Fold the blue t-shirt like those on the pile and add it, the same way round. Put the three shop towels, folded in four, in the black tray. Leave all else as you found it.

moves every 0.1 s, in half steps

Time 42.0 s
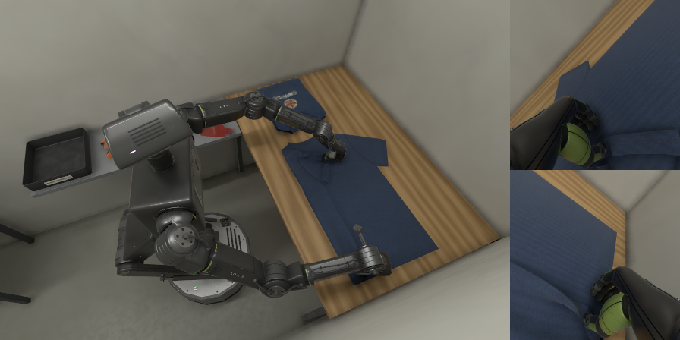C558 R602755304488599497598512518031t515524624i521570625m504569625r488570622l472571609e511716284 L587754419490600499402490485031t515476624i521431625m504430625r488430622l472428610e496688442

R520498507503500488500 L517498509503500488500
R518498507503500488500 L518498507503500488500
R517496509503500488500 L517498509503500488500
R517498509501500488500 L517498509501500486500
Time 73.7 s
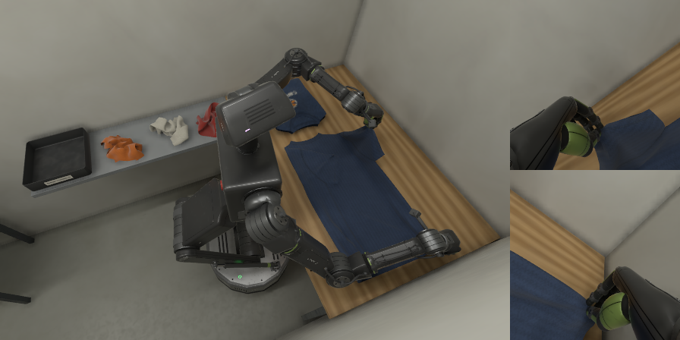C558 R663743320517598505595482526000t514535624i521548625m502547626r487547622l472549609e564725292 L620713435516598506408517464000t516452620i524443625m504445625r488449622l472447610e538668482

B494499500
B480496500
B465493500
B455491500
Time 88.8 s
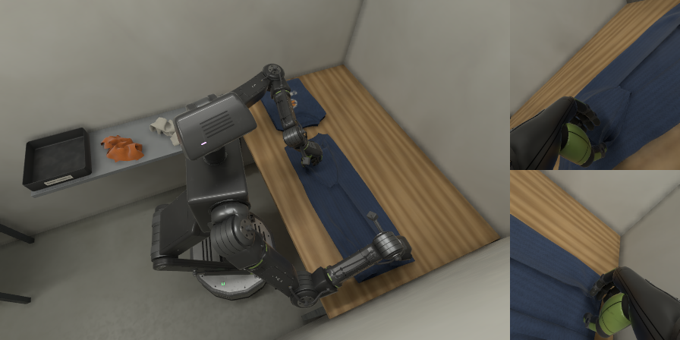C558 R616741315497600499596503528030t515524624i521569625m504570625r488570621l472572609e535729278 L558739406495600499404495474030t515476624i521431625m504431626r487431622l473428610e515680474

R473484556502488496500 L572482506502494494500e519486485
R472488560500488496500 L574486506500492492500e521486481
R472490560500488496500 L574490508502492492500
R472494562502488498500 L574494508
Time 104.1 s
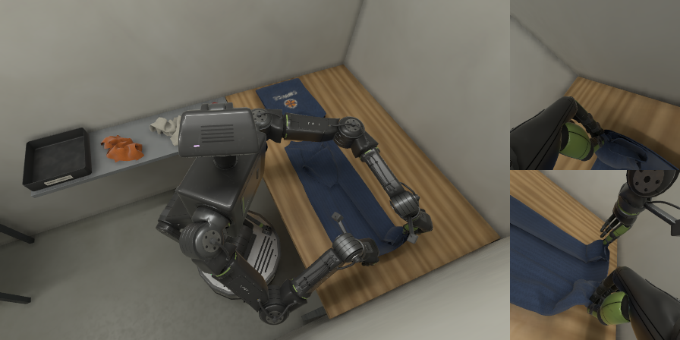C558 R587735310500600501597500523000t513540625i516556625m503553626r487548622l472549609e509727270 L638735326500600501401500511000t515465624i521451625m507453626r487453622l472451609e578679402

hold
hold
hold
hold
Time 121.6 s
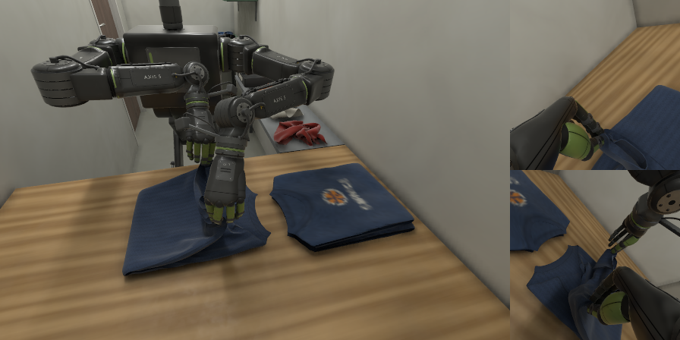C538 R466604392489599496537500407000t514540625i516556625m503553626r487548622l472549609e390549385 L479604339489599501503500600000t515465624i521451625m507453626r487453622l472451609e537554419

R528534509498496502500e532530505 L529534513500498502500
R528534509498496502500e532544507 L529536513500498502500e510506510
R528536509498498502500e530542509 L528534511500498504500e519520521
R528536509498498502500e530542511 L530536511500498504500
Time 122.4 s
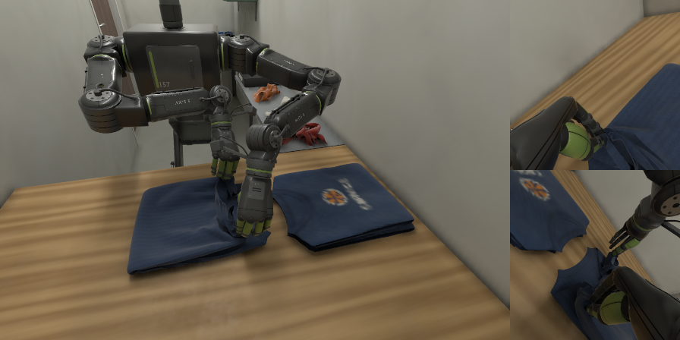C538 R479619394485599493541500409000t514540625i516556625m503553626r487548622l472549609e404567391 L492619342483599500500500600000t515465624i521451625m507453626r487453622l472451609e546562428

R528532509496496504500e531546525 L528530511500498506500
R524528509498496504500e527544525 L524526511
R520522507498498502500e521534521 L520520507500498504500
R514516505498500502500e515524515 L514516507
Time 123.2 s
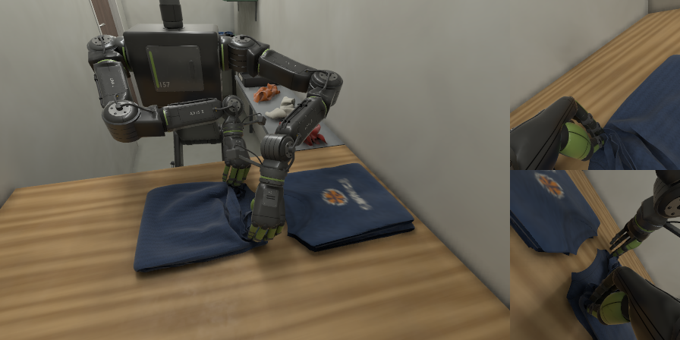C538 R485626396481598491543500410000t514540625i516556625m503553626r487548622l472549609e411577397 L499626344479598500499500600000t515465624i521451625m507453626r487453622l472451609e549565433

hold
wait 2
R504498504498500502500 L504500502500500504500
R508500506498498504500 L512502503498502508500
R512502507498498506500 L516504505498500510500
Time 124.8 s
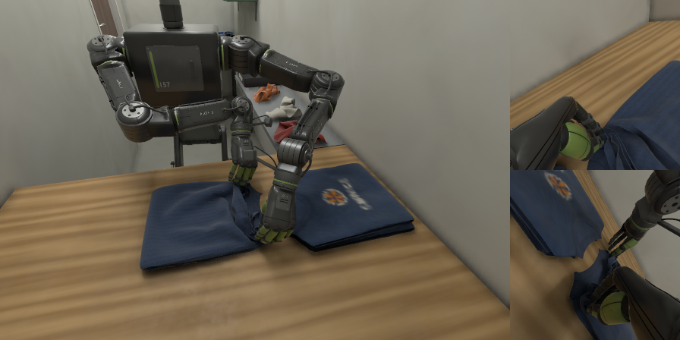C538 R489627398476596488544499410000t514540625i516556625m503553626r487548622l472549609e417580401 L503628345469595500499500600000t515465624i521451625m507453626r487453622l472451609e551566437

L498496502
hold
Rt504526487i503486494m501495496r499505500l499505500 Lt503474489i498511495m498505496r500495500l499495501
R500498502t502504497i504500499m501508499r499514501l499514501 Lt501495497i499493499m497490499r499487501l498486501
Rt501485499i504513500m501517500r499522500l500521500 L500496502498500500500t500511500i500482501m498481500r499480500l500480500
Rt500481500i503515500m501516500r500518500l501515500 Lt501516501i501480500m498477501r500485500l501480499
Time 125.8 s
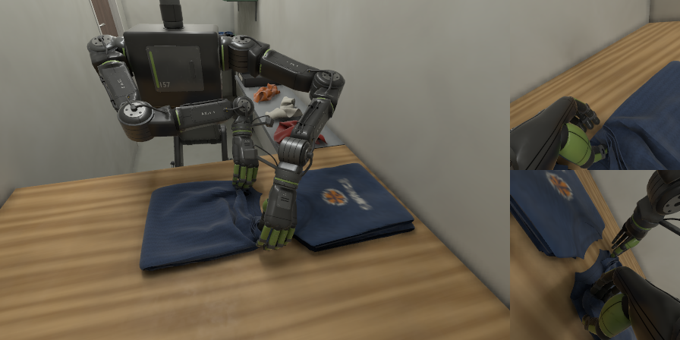C538 R490627398475596488544500410035t515522624i521572625m504572625r488572622l472574609e418580402 L504627346469595499499501600035t515478625i521429626m504429625r487429621l472426609e552566438

Ri500499500l500501500
R500496502502500498500 L500496502
R510494506504500494500 L510494506500500496500
R520492507504500492500 L520490507500500490500
R522488509504500490500 L522488509499500486500
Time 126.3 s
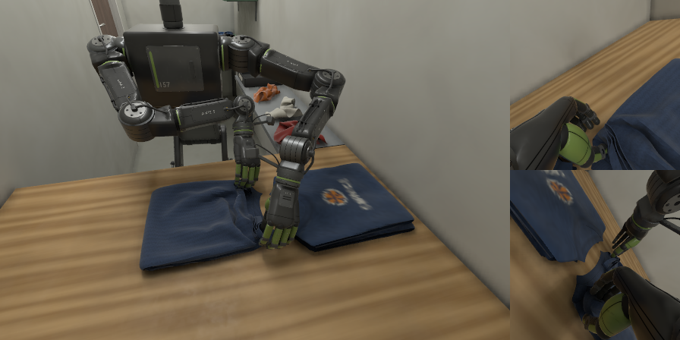C538 R493627399478597490544500410035t515522624i521571625m504572625r488572622l472574609e418580402 L506627346472596499499501600035t515478625i521429626m504429625r487429621l472426609e552565439

R516484507505500488500 L516484507501500486500
R506482504505500488500 L506480506501498488500
R498480500504498490500 L498478502499496488500
R496474500504498492500 L496474500499494488500
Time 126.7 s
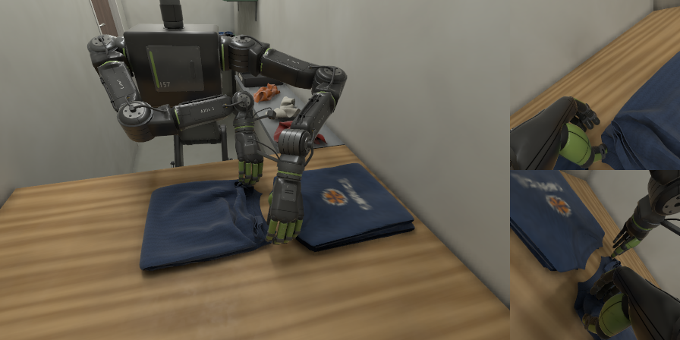C538 R495623400486599493544500410035t515522624i521571625m504572625r488572622l472574609e417580401 L509624347481598499498501600035t515478625i521429626m504429625r487429621l472426609e553563439

R494470500504498492500 L494468500502494490500
R492464500504498492500e487476483 L492462500502494490500
R488460499504498492500e485462477 L490458498499494488500
R484454497504498492500e479454473 L488454497499494488500
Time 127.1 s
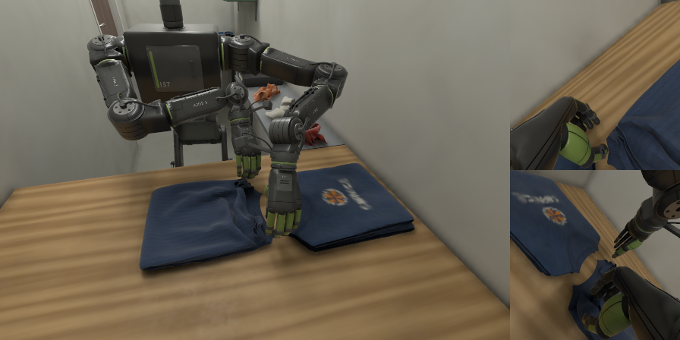C538 R494616399492600496545500411035t515522624i521571625m504572625r488572622l472574609e414575397 L509616347489599499493501600035t515478625i521429626m504429625r487429621l472426609e552560437

R480452497504496494500e479454475 L486454497502494490500
R484466499502498496500e483468483 L490468496502496492500
L494486500
L498496502
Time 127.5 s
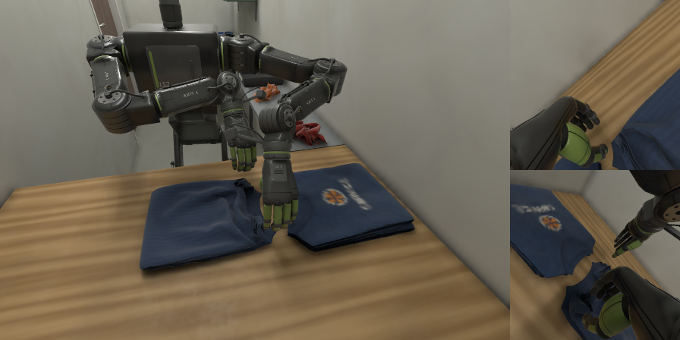C538 R491610399495600498547500412035t515522624i521571625m504572625r488572622l472574609e410569394 L507610346495600499490500600035t515478625i521429626m504429625r487429621l472426609e550557434

hold
R496498500t500499500i500501500r500501500l500501500 Lt500501500i500499500m500499500r500499500l500499500
R482496497e486488491 L496496502
R468494491500500498500e471474481 L496494502500498500500
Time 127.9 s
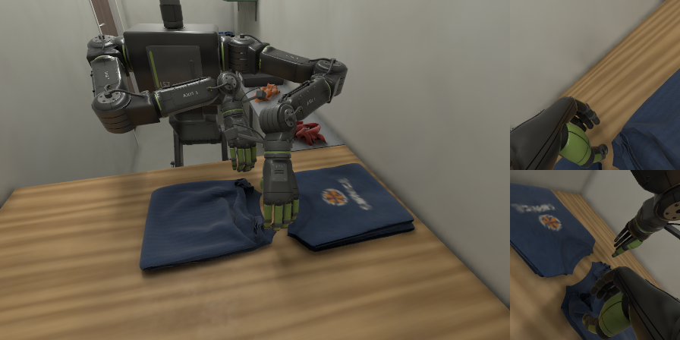C538 R491610398495600498547500412035t515521624i521572625m504572625r488572622l472575609e409568393 L507610346495600499490500600036t515478625i521428626m504428625r487428621l472425609e551557434

R449492484502498498500e453478476 L496492500500494498500
R437490477502498498500 L496490500500494498500
R427488471502498498500 L494490502500494498500
R423488467502498498500 L494488502500492498500
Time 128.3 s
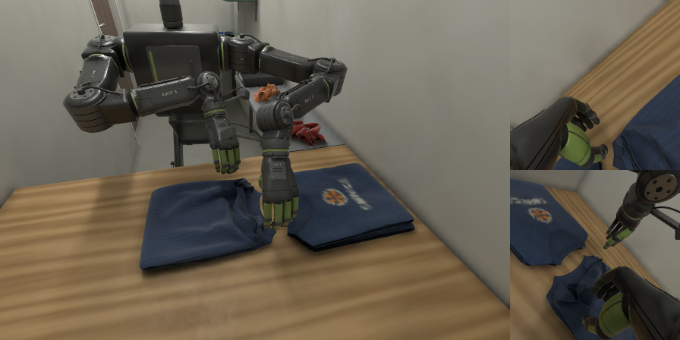C538 R478609393497600499548500412036t515521624i521572625m504572625r488573622l472575609e395565387 L507609346496600499486500599036t515479625i521428626m504428625r487428621l472425609e550557433

R422490463502498498500 L494490502500490496500
R424492461500496498500 L494490502500490496500
R426492459e414492494 L492492502502492498500
R428494459502498498500e416504502 L490492502502492498500
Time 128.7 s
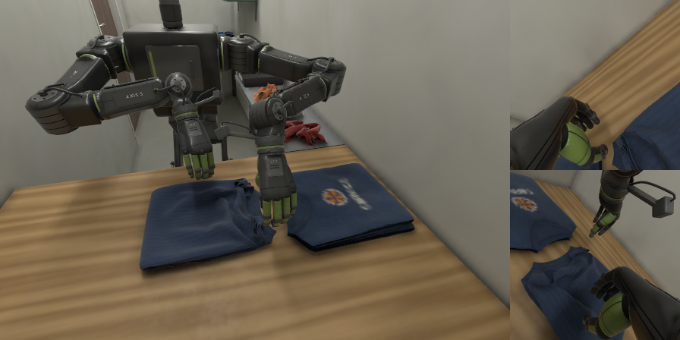C538 R462607385499600499550500413036t515521624i521572625m504572625r488573622l472575609e376565385 L506607346498600499479500598036t515479625i521428626m504428625r487428621l472425609e549556432

R430496457502498498500 L490494502500492498500
R430496457502498498500 L490494502500490498500
R432496453500496498500 L488496506500490498500
R432500449498494498500 L482496511498488498500
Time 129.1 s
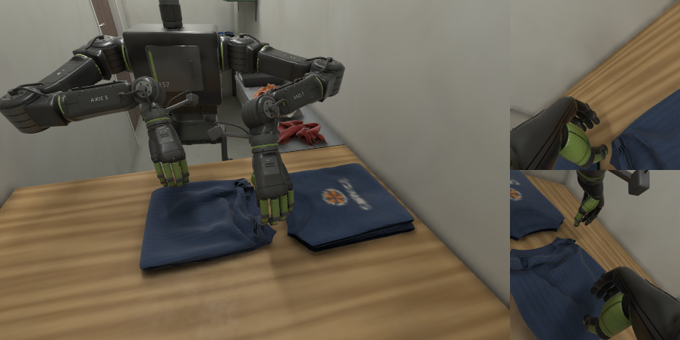C538 R449606376500600500551500414036t515521624i521572625m504572625r488573622l472575609e358566387 L504606346499600500473500596036t515479625i521428626m504428625r487428621l472425609e547556430

R433500439496494498500 L475498517496488496500e489494486
R433500431496494498500 L467498523496488496500
R435502427498494496500 L461498528496488498500
R437502423498496496500 L457498532496488500500
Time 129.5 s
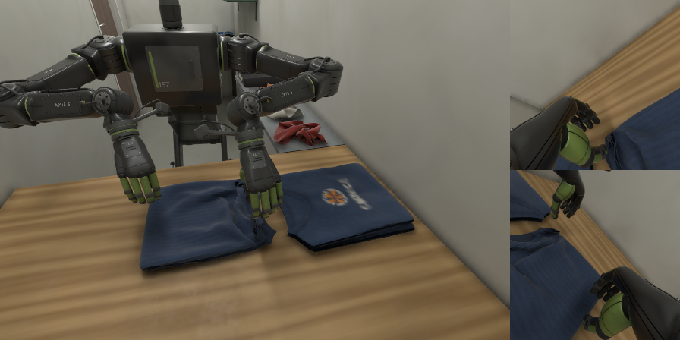C538 R434607360502600498556497417036t515521624i521572625m504572625r488573622l472575609e343566392 L497606351501600496463504593036t515479625i521428626m504428625r487428621l472425609e546555427

R443502422496496498500 L451498536496488498500
R449504426496494498500e469492515 L449498536496488498500
R455504432496494496500 L445500536498488498500
R461502438496494496500 L445498536498488498500
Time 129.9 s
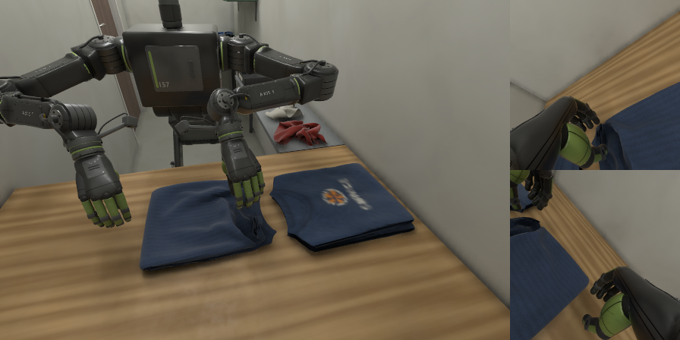C538 R423608343504600495559494419036t515521624i521572625m504572625r488573622l472575609e336565396 L487606358503600494455507589036t515479625i521428626m504428625r487428621l472425609e541557422

R472504449496494498500 L443498532496488498500
R480504459496494498500 L443498528496488498500e456502462
R487504467496494496500 L441500528498490498500e450500460
R489504468494494496500 L439502527498492496500e442500458
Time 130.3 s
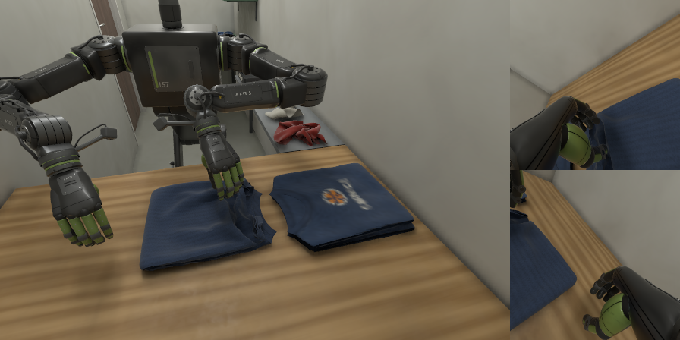C538 R418610333506600493562491422036t515521624i521572625m504572625r488573622l472575609e335566396 L474606364504600491448510585036t515479625i521428626m504428625r487428621l472425609e532557414

R489506470494492496500 L435504525496492496500e434490457
R491506472496492496500 L429506523496492496500e424478455
R491506476496492496500 L425508521496492498500e418470457
R493508478496492496500e502502500 L423510519496492498500e408466462
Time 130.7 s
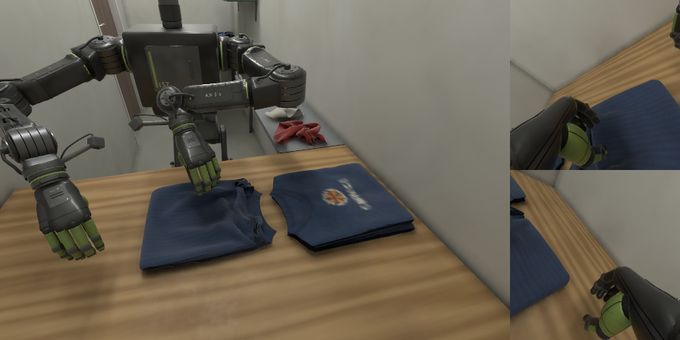C538 R416611326510599491567487427036t515521624i521572625m504572625r488573622l472575609e336567396 L459608369508599489443514581036t515479625i521428626m504428625r487428621l472425609e516553405

R493508478496492496500e508508498 L419512519496492496500e399462468
R495508480496492498500e510510498 L417514519496490496500e389460475
R497510484496494498500e508510498 L413514518496490498500
R497510486496494496500 L411516518496492498500e401536488
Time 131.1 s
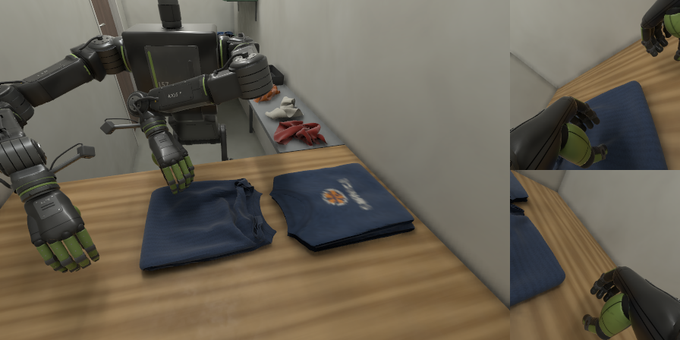C538 R415613322512599489570484431036t515521624i521572625m504572625r488573622l472575609e337568396 L443611372511598486438517577036t515479625i521428626m504428625r487428621l472425609e493547399

R498510490496494496500e504510500 L413516518498494498500e410560496
R500508494496494498500 L421514515498494498500
R502504498498494498500 L436512511496494498500
R502504500498496498500 L452510510
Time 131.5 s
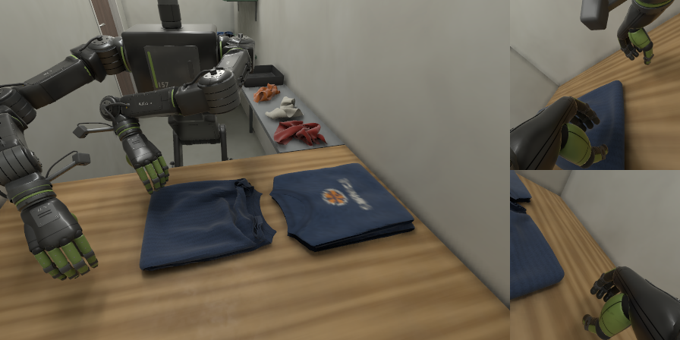C538 R414616319515598487573480434036t515521624i521572625m504572625r488573622l472575609e337570396 L425615375513598485435520573036t515479625i521428626m504428625r487428621l472425609e475557399

L472504507498498500500
hold
hold
hold
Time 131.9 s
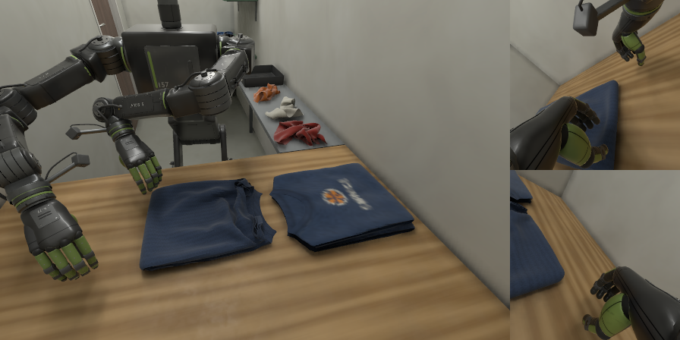C538 R414617319516598486573479435036t515521624i521572625m504572625r488573622l472575609e337571396 L420616375514598485434521572036t515479625i521428626m504428625r487428621l472425609e471558400

hold
hold
R502496504 L502498502
L504498502
hold
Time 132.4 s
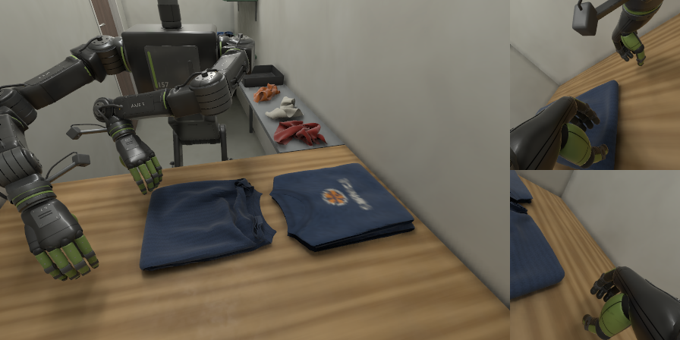C538 R414616319516598486573479435036t515521624i521572625m504572625r488573622l472575609e337571396 L420616375514598485434521572036t515479625i521428626m504428625r487428621l472425609e471558400

R502498502
hold
R502498502500498500500
L502498502 B499498503
R502498504500500500500 B497490514
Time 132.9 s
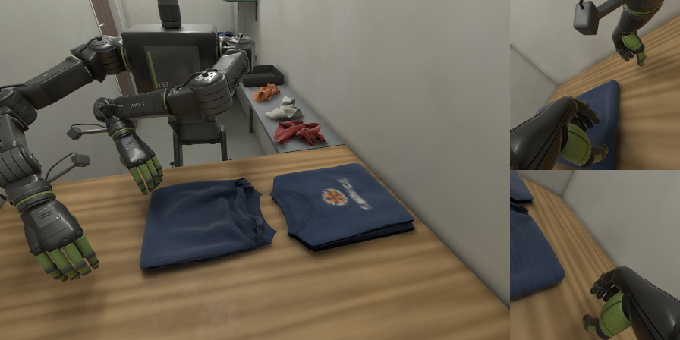C538 R415617319516598487574479436036t515521624i521572625m504572625r488573622l472575609e337571396 L420616375514598485433521572036t515479625i521428626m504428625r487428621l472425609e471558400

B495479530
R496496502 B492468546
B490460557
B489454565
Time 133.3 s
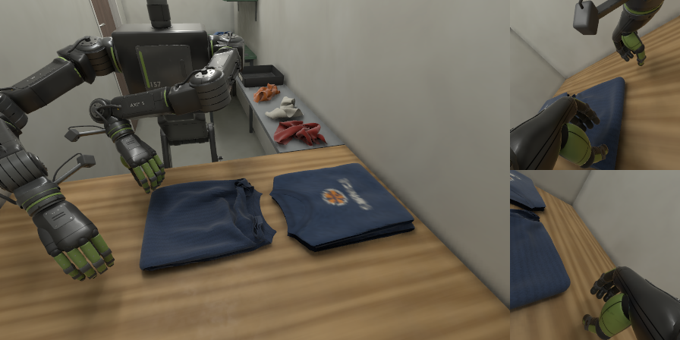C538 R422616320517598489581479445036t515521624i521572625m504572625r488573622l472575609e336571386 L421616377516598486425521563036t515479625i521428626m504428625r487428621l472425609e468558407

R500498502 B489451569
B490452568
B491456562
B492464552
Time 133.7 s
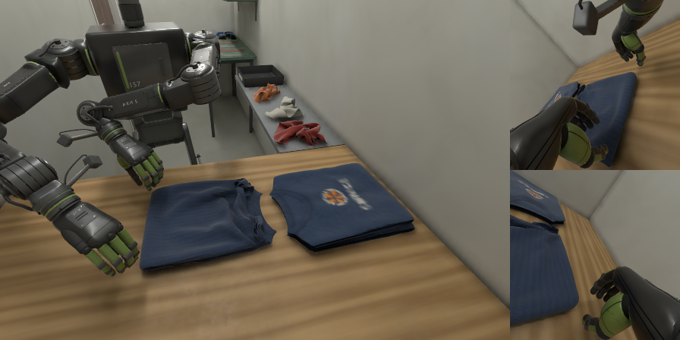C538 R433617323519598493590479463036t515521624i521572625m504572625r488573622l472575609e336571371 L420616378518598490414521547036t515479625i521428626m504428625r487428621l472425609e461558417

B493473539
B496484523
hold
hold
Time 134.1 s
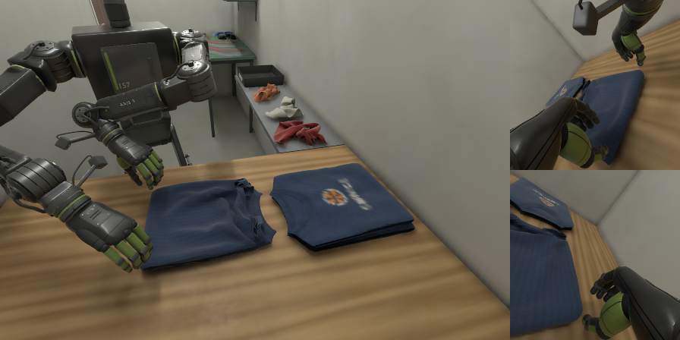C538 R438616324520598494593479470036t515521624i521572625m504572625r488573622l472575609e337571364 L421616378519598491411521540036t515479625i521428626m504428625r487428621l472425609e459558421

hold
hold
hold
hold
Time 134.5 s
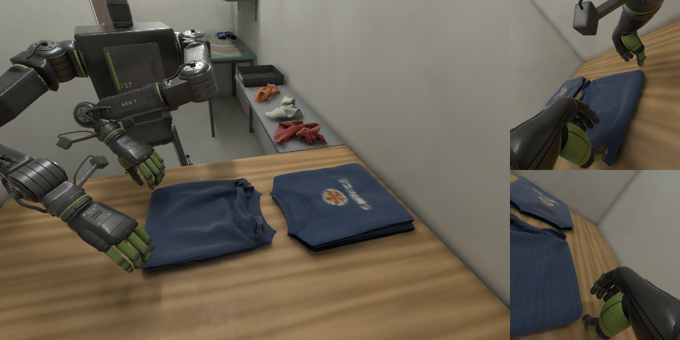C538 R438617324520598494593479470036t515521624i521572625m504572625r488573622l472575609e337571365 L421616378519598491411521540036t515479625i521428626m504428625r487428621l472425609e458558421

hold
hold
R502504504 L502504504
R500510504 L500512504
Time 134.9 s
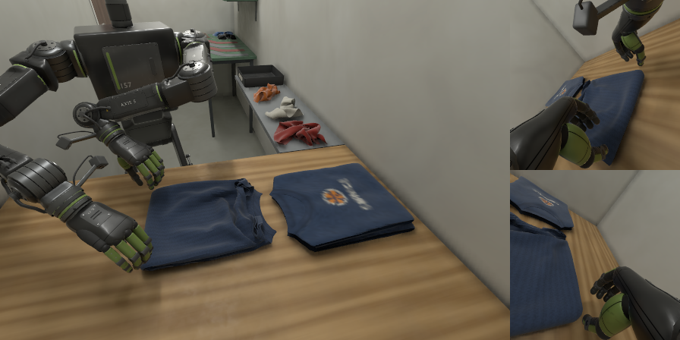C538 R438617324520598494593479470036t515521624i521572625m504572625r488573622l472575609e337571365 L421616378519598491411521540036t515479625i521428626m504428625r487428621l472425609e458558421

R500520506 L500520506
R500526508 L500526508
R502528510 L500530508e502526504
R502528508 L500532508e498534504
